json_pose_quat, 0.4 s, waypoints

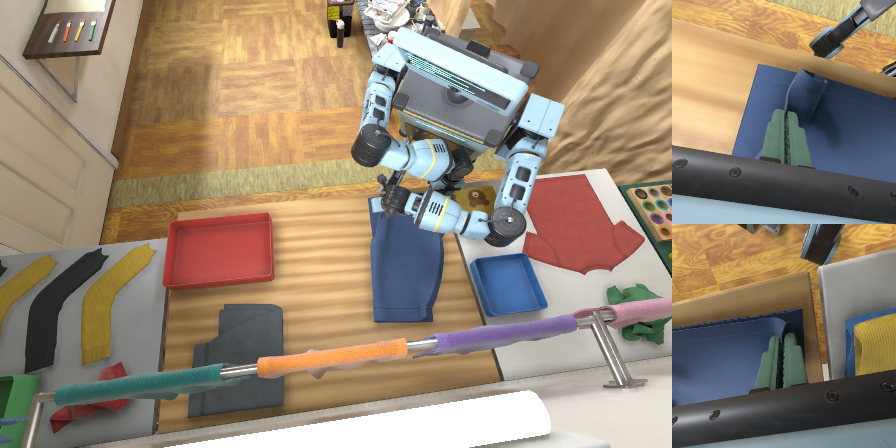R 255 89 804, 4 -5 -100, -59 80 -7, 4. L 395 -71 803, -30 -23 -93, -60 80 0, 2. Base. Camera 986 34 1835, -39 -19 -90, -48 88 2
{"right": {"position": [0.255, 0.089, 0.804], "rotation": [0.014, -0.312, 0.949, -0.030], "gripper": 0.004}, "left": {"position": [0.395, -0.071, 0.803], "rotation": [0.181, 0.310, -0.931, 0.062], "gripper": 0.002}, "base": [0.000, 0.000, 0.000]}

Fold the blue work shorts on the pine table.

{"right": {"gripper": 0.000}, "left": {"position": [0.404, -0.079, 0.806], "gripper": 0.000}}
